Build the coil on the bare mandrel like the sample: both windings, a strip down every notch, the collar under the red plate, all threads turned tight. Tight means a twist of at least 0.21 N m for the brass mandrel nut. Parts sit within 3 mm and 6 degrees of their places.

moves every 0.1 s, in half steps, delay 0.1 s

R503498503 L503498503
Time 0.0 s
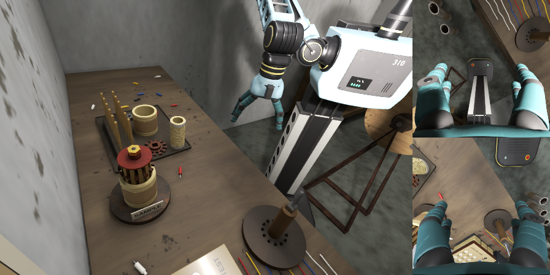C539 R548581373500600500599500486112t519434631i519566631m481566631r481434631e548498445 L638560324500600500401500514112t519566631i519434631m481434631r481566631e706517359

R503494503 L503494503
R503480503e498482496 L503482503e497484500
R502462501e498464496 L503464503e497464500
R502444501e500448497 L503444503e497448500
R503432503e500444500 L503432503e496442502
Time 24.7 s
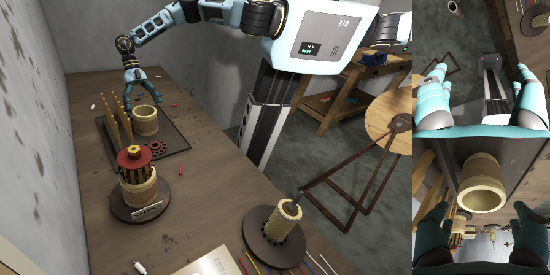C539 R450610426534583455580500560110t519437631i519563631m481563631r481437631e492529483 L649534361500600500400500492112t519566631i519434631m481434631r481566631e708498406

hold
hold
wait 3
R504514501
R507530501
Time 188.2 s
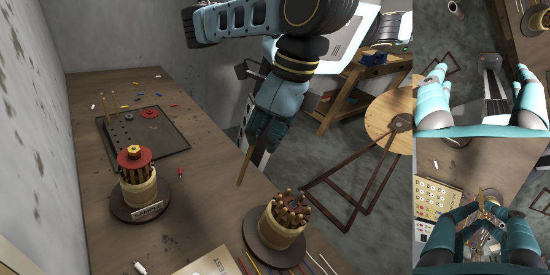C539 R539560322500600501563499578004t519490630i519511631m481507630r481496630e502527388 L649534361500600500400500492112t519566631i519434631m481434631r481566631e709497406

R631476446497542500500
R627478448498540499500
R620484453498532499500
R610492458
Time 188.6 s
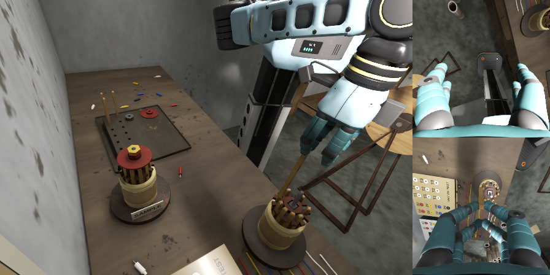C539 R561557312500600501579500561004t519490630i519511631m481507630r481496630e521523377 L649535361500600500400500492112t519566631i519434631m481434631r481566631e709497406

R586508468
R551524481
R521528494
R503522500
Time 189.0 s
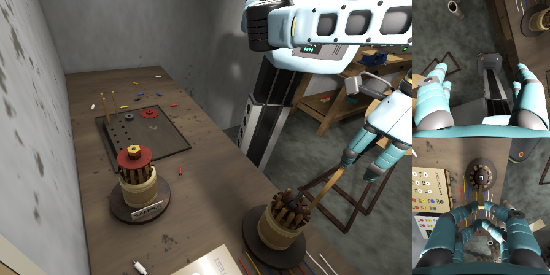C539 R574558307500600501582500557004t519490630i519511631m481507630r481496630e538520373 L650535361500600500400500492112t519566631i519434631m481434631r481566631e709497406

hold
hold
hold
hold
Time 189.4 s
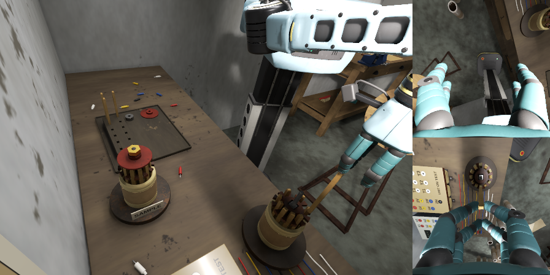C539 R574560307500600500582500557004t519490630i519511631m481507630r481496630e538521373 L649534361500600500400500492112t519566631i519434631m481434631r481566631e709497406

hold
hold
R496500505
R495500506
hold
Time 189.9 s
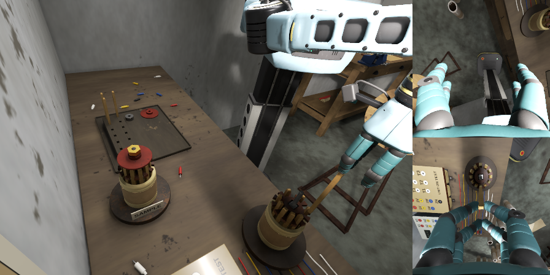C539 R574560307500600500582500557004t519490630i519511631m481507630r481496630e538521373 L650534361500600500400500492112t519566631i519434631m481434631r481566631e709497406

hold
hold
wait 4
R497508503501500498500
R497520503503500497500
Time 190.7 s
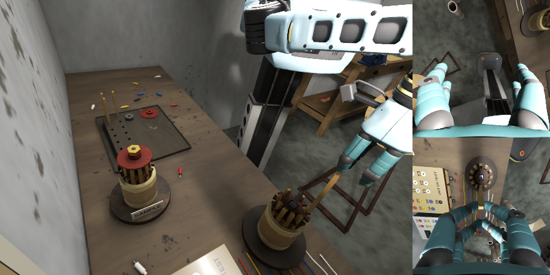C539 R574560307500600500582500557004t519490630i519511631m481507630r481496630e537521373 L649534361500600500400500492112t519566631i519434631m481434631r481566631e709497406

R497532503
R497540503
R497542503
R499542504
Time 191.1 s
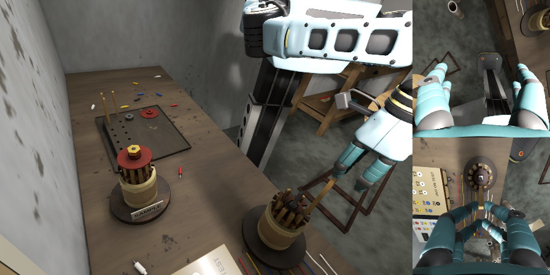C539 R574565307501600501582498557004t519490630i519511631m481507630r481496630e537524373 L650534361500600500400500492112t519566631i519434631m481434631r481566631e709497406

R499546504
R499550504
R499558504
R497562503
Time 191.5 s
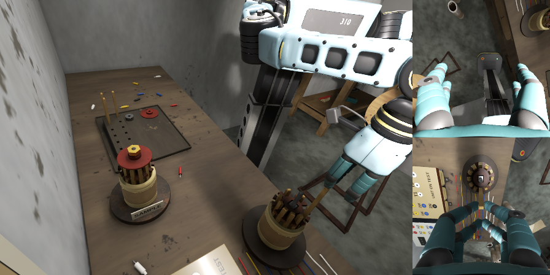C539 R573572307501600501582498557004t519490630i519511631m481507630r481496630e535527373 L649534361500600500400500492112t519566631i519434631m481434631r481566631e709497406

R499574504
R500582503
R500580503
R499570504
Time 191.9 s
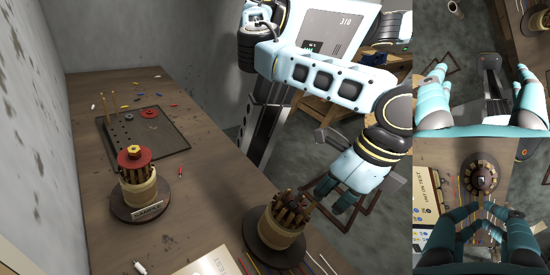C539 R573584307501600502582498557004t519490630i519511631m481507630r481496630e535532374 L649534361500600500400500492112t519566631i519434631m481434631r481566631e709497406

R499554504
R499544504
R497526503
hold
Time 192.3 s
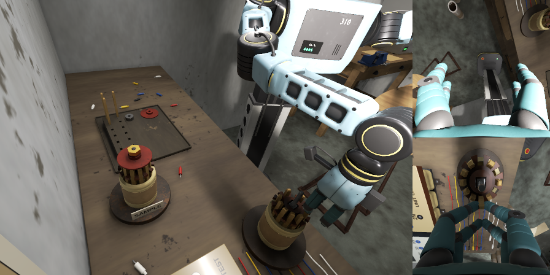C539 R573594307501600501582498557004t519490630i519511631m481507630r481496630e536537374 L649534361500600500400500492112t519566631i519434631m481434631r481566631e709497406

hold
R500500503
hold
hold
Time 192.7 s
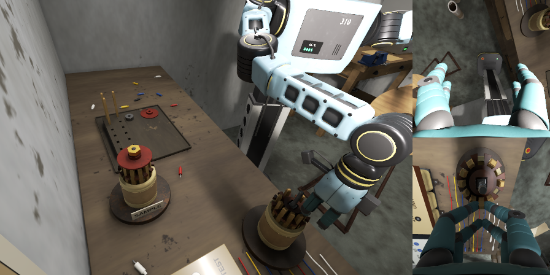C539 R573596307501600501582498557004t519490630i519511631m481507630r481496630e536538374 L649534361500600500400500492112t519566631i519434631m481434631r481566631e709497406

Rt500506498i500488495m500490495r500510495
Rt499500500i500500499m500499500r500499500
Rt500498500i500502500m500502500r500498500
R499494504t500496500i500504500m500504500r500496500
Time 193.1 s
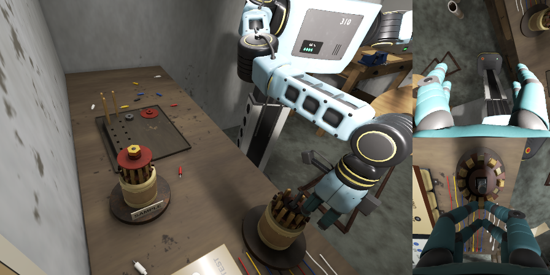C539 R573596307501600501582498557006t518489631i519511631m481507630r481495630e536538374 L649534361500600500400500492112t519566631i519434631m481434631r481566631e709497406

R499476504499494502500t500494500i500505500m500507500r500491500
R496454507499488502500t500494500i500505500m500507500r500491500
R480434520499482502500t500498500i500502500r500492500
R460426537499476502500m500504500
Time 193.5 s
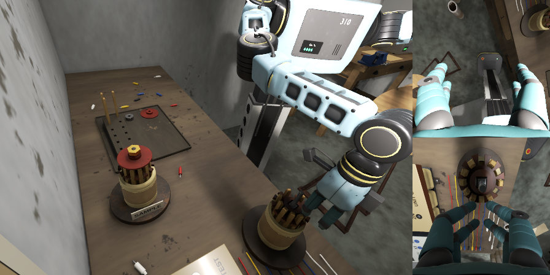C539 R573593307501600501581499559017t518483631i519516631m481513630r481488631e535536374 L649534361500600500400500492112t519566631i519434631m481434631r481566631e709497406

R432436560499472502500
R411456579499470502500
R396474593500468500500
R389486597502466501500
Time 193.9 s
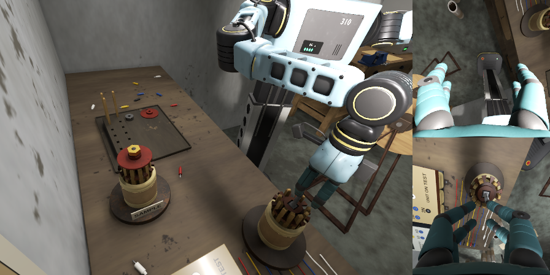C539 R565583314500600499572501570017t518484631i519517631m481517631r481483631e520534378 L650535361500600500400500492112t519566631i519434631m481434631r481566631e709497406

R388492599503466500500
R390496600503468500500
R391500599503470500500
R391502599502472501500
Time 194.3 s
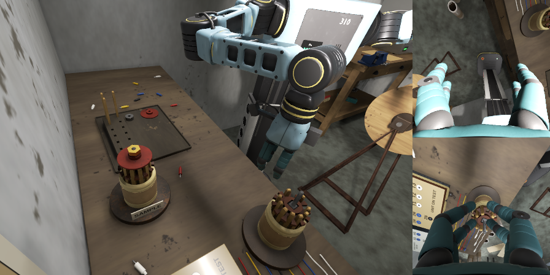C539 R547581330500600499557501582017t518484631i519517631m481517631r481483631e500534391 L649534361500600500400500492112t519566631i519434631m481434631r481566631e709497406

R391502599502472501500
R390502600502472501500
R390502600503474500500
R390502600503474500500
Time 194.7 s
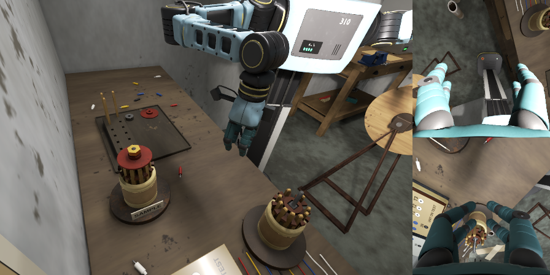C539 R529582345500600498544501590017t518484631i519517631m481517631r481483631e485531409 L649534361500600500400500492112t519566631i519434631m481434631r481566631e709497406

R391502599503474500500
R391502599502474501500e474460625
R391502599502474501500
R392502597502474501500
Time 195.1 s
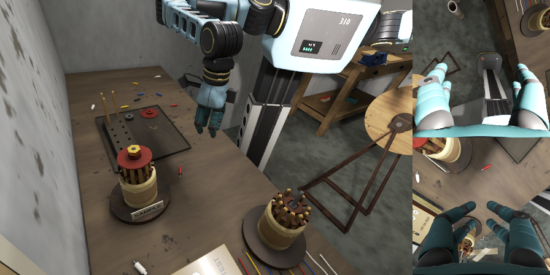C539 R511582361500600499530501595017t518484631i519517631m481517631r481483631e478524431 L649534361500600500400500492112t519566631i519434631m481434631r481566631e709497406

R392500597502474501500
R392500597502474501500
R392500597502472501500
R394502599502472501500
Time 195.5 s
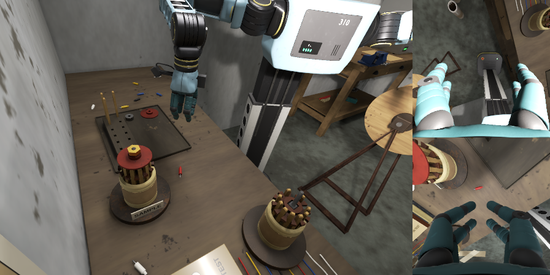C539 R493583376500600499515501599017t518484631i519517631m481517631r481483631e478517451 L649534361500600500400500492112t519566631i519434631m481434631r481566631e709497406

R394502599502472501500e531482587
R394502599502472501500
R392502597500472500500
R392502597500472503500
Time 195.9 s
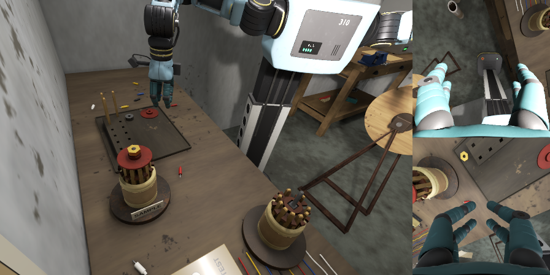C539 R475583392500600500500500600017t518484631i519517631m481517631r481483631e483513467 L649534361500600500400500492112t519566631i519434631m481434631r481566631e709498406

R392502597500472503500
R394500599500472503500e523504541
R394502599502470501500
R394504599502468501500
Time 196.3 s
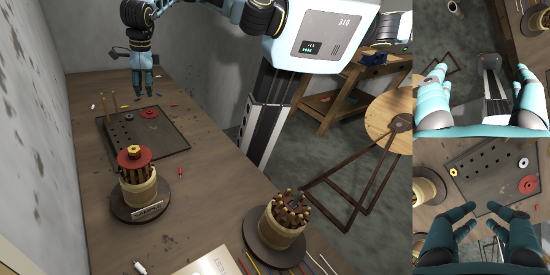C539 R457584407500600499484501599017t518484631i519517631m481517631r481483631e488512475 L649534361500600500400500492112t519566631i519434631m481434631r481566631e709498406

R394508596502464501500
R394510596500462503500
R394514596500466503500
R399522593500470503500
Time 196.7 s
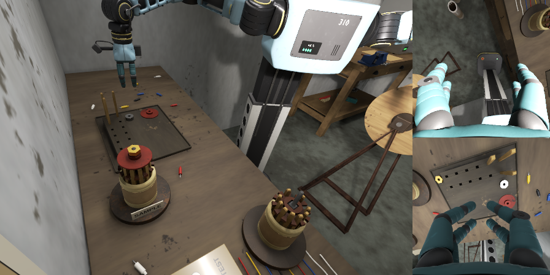C539 R439585423501600500465501594017t518484631i519517631m481517631r481483631e489514478 L649534361500600500400500492112t519566631i519434631m481434631r481566631e709498406

R420542574500472503500e485534484
R446560551500474503500e483540483
R472562526502480501500
R488554511502486501500
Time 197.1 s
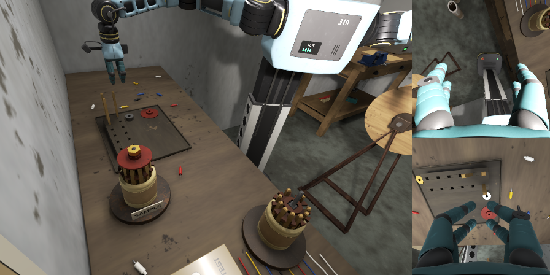C539 R424591436501600499451501587017t518484631i519517631m481517631r481483631e487518476 L649534361500600500400500492112t519566631i519434631m481434631r481566631e709497406

R497534503
hold
hold
hold
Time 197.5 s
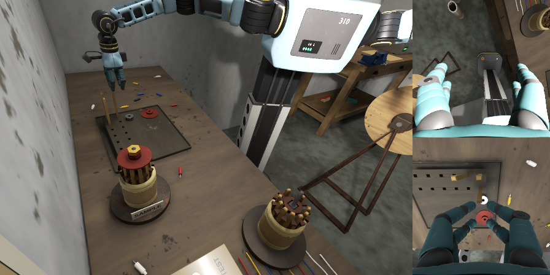C539 R423599437500600500445500584017t518484631i519517631m481517631r481483631e486521474 L649534361500600500400500492112t519566631i519434631m481434631r481566631e709497406

hold
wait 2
R504498501
R506498500
hold
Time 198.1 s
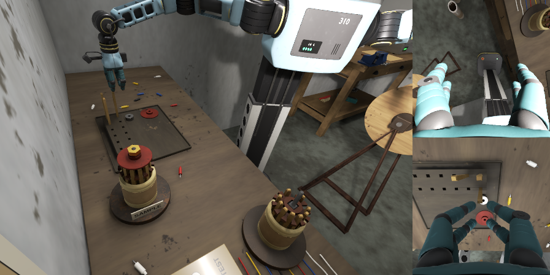C539 R423599437500600500445500584017t518484631i519517631m481517631r481483631e486521474 L649534361500600500400500492112t519566631i519434631m481434631r481566631e709497406

hold
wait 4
R503508500500502500500
R503520500500504500500
R503528500
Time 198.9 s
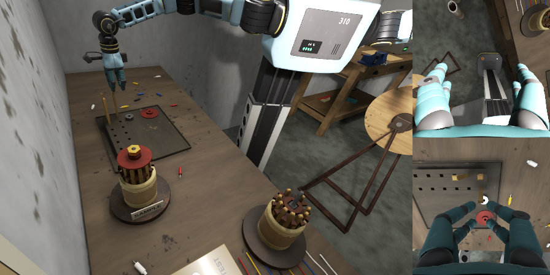C539 R423599436500600500446500584017t518484631i519517631m481517631r481483631e486521474 L649534361500600500400500492112t519566631i519434631m481434631r481566631e709497406

R502528501
R502520501499502502500
hold
hold
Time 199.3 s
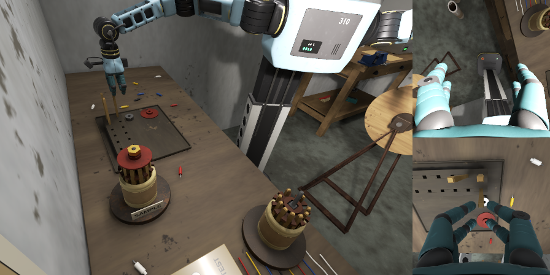C539 R423604436500600500447500585017t518484631i519517631m481517631r481483631e485523473 L649534361500600500400500492112t519566631i519434631m481434631r481566631e709497406

hold
hold
hold
Rt500504500i500496500m500496500r500504500
hold
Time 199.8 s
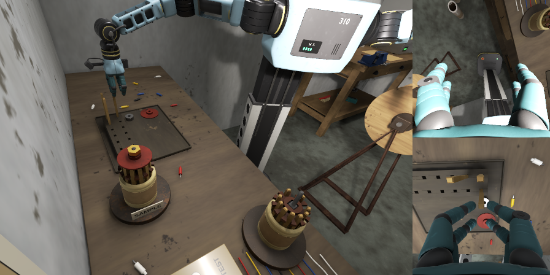C539 R423604436500600500447500585017t518484631i519517631m481517631r481483631e485523473 L649534361500600500400500492112t519566631i519434631m481434631r481566631e709497406

Ri500496500
Rt500504500i500496500m500496500r500504500
Ri500496500
Rt500502500i500498500m500496500r500504500
